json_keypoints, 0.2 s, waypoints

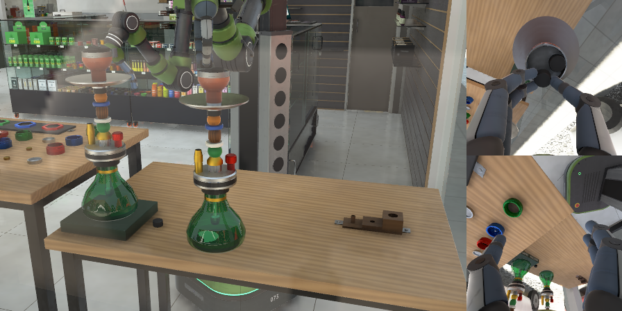R 465 -122 982, 2 17 -98, -100 9 0, 126, tips 0 -72 145, 12 71 146, -12 71 147. L 587 587 1152, 0 0 -100, 52 85 0, 18, tips 0 17 145, 12 -19 146, -12 -17 147. Base. Camera 1227 1457 1277, -61 -73 -31, -77 64 0
{"right": {"points": [463.5, -142.5, 1100.0, 538.1, -128.6, 981.8, 392.8, -115.1, 981.8], "thumb": [0.0, -72.1, 145.3], "index": [11.5, 71.0, 146.3], "middle": [-11.5, 70.8, 146.6]}, "left": {"points": [586.4, 587.1, 1272.5, 596.5, 603.3, 1152.5, 576.7, 570.9, 1152.5], "thumb": [0.0, 17.3, 145.4], "index": [11.5, -18.8, 146.3], "middle": [-11.5, -16.7, 146.6]}, "base": [0.0, 0.0, 0.000]}

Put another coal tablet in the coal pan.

{"right": {"points": [463.5, -142.7, 1100.0, 538.2, -128.7, 981.8, 392.7, -115.2, 981.8], "thumb": [0.0, -72.2, 145.1]}, "left": {"points": [587.3, 586.9, 1263.7, 593.1, 597.8, 1143.8, 580.9, 577.7, 1143.7], "thumb": [0.0, 8.4, 142.3], "index": [11.5, -12.0, 144.3], "middle": [-11.5, -8.9, 143.8]}, "base": [0.0, -0.1, 0.000]}
